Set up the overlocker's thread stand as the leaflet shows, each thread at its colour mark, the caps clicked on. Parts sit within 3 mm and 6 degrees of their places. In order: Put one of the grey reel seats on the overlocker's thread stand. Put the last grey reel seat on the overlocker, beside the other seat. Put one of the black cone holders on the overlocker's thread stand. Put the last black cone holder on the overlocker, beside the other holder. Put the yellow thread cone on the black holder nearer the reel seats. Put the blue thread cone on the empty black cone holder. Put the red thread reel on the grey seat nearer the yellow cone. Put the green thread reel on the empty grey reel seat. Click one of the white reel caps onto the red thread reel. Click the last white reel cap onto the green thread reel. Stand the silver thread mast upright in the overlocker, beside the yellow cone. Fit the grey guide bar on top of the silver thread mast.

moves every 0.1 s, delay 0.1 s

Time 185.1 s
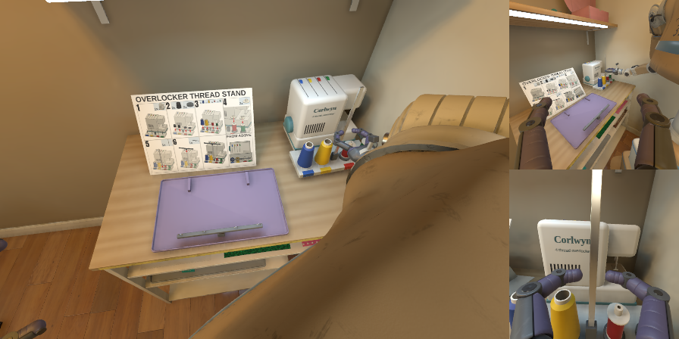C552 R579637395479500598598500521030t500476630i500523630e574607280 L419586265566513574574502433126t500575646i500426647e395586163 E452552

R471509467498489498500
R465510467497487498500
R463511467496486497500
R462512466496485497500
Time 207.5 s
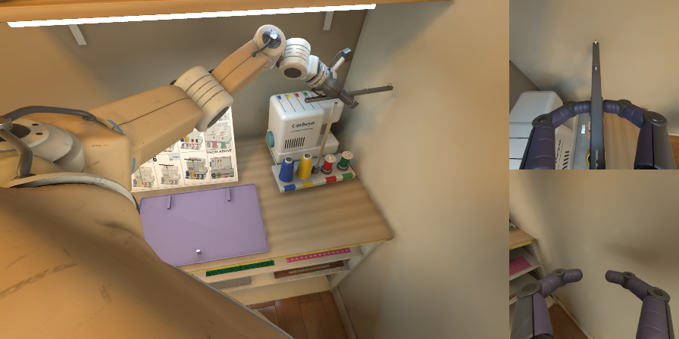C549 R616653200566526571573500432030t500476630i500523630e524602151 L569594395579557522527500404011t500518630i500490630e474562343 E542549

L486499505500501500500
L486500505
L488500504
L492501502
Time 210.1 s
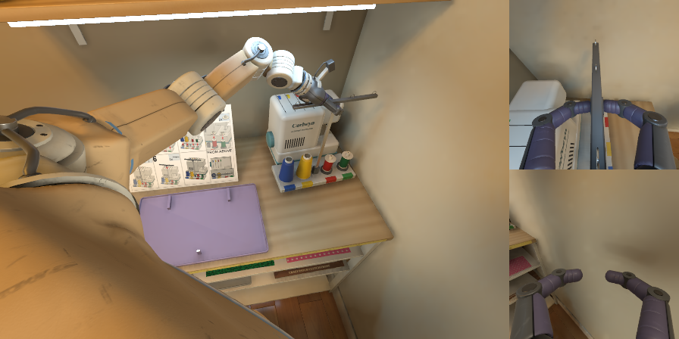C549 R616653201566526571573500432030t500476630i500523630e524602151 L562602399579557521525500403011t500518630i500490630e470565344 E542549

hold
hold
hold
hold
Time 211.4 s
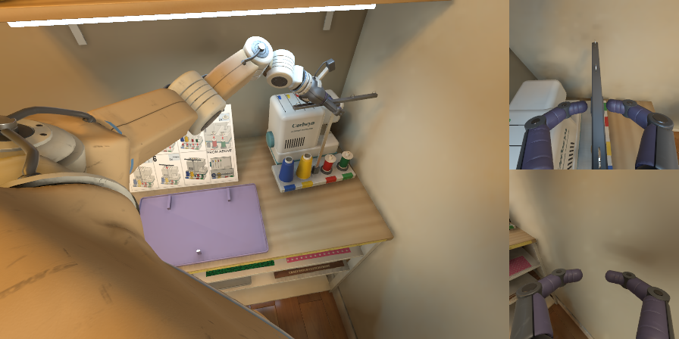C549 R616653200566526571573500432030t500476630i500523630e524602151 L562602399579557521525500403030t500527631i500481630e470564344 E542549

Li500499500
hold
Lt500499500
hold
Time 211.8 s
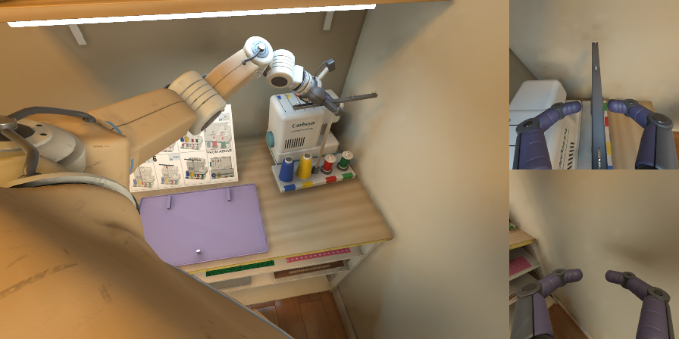C549 R616653200566526571573500432030t500476630i500523630e524602151 L562602399579557521525500403035t500526630i500475630e470564344 E542549

hold
L499487498
L501475498501499499500
L507471498503497495500
L515473496505495492500
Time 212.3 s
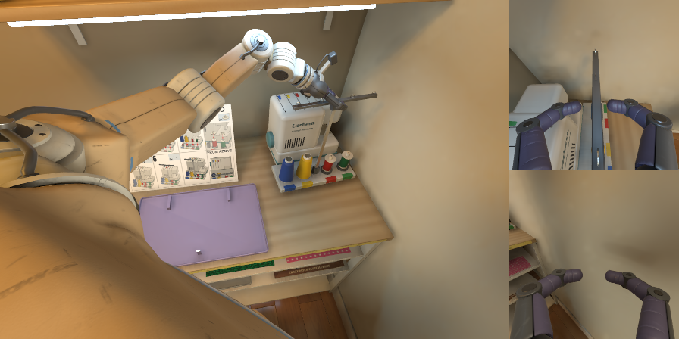C549 R616653200566526571573500432030t500476630i500523630e524602151 L563595399580556522527501404034t500526630i500475630e470563344 E542549

L522480489506493490500
L526485479506492490500t500506500i500494500
L525492466504492492500t500508502i500492502
L521498456503493494500
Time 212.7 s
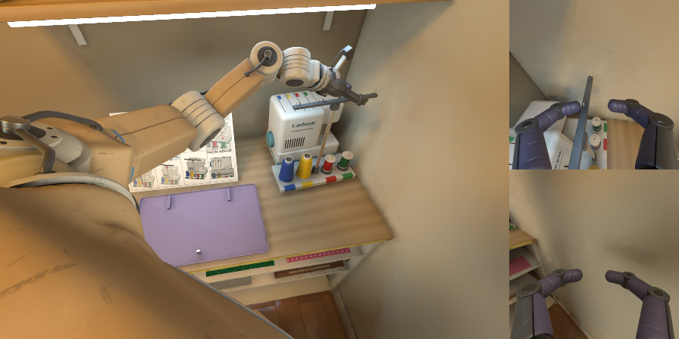C549 R616653200566526571573500432030t500476630i500523630e524602151 L572588393583543535537504407040t500529630i500472631e469572340 E542549

L513507451501493495500t500503501
L506513451499492496500e494532478
L501514461498493497500e493523483
L498511473498495499500
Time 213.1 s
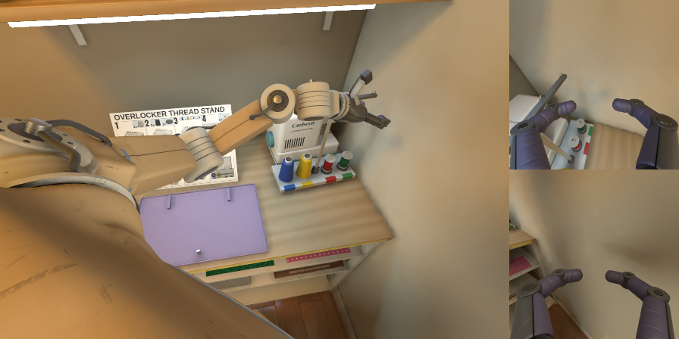C549 R616653201566526571573500432030t500476630i500523630e524602151 L577592374581538544547501412050t500534632i500467632e468587332 E542549

L498507486
hold
hold
hold
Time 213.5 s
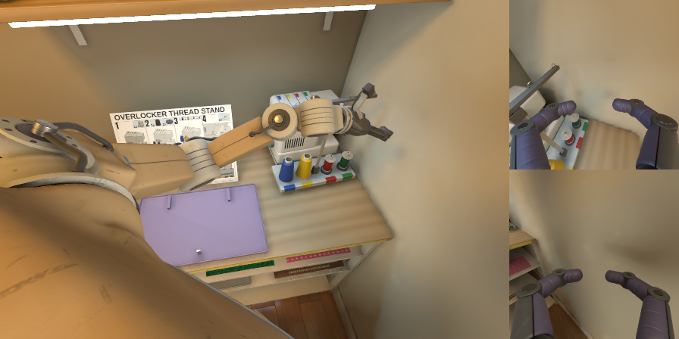C549 R616653201566526571573500432030t500476630i500523630e524602151 L577594369580539546550500413050t500534632i500467632e467591328 E542549

hold
hold
hold
L498498500
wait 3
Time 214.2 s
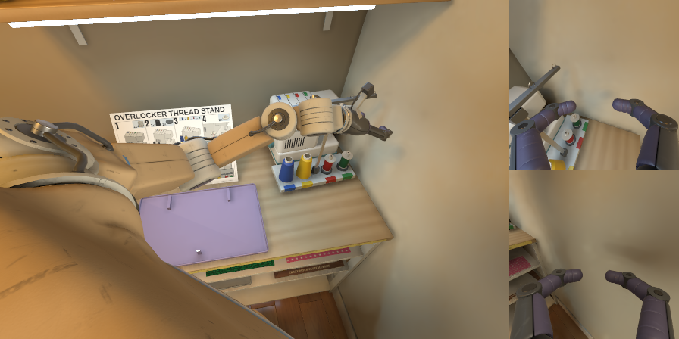C549 R616653201566526571573500432030t500476630i500523630e524602151 L576594369580539546550500413050t500534632i500467632e467591328 E542549

hold
hold
hold
hold
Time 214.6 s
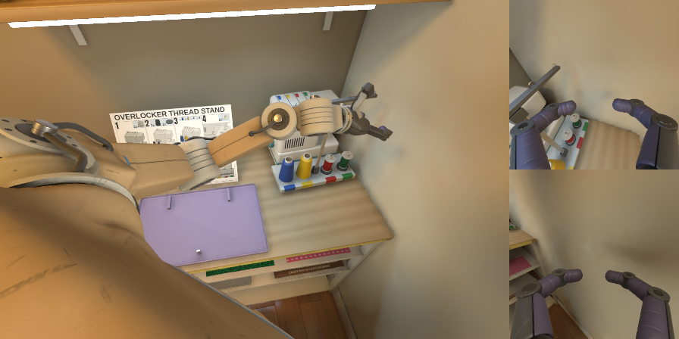C549 R616653201566526571573500432030t500476630i500523630e524602151 L576594369580539546550500413050t500534632i500467632e467591328 E542549

hold
hold
hold
hold
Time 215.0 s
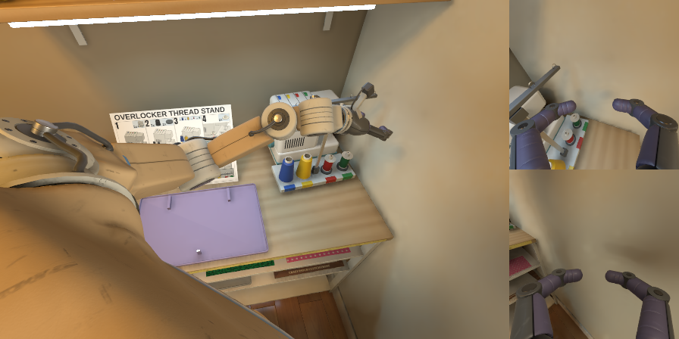C549 R616653201566526571573500432030t500476630i500523630e524602151 L576594369580539546550500413050t500534632i500467632e467591328 E542549

done
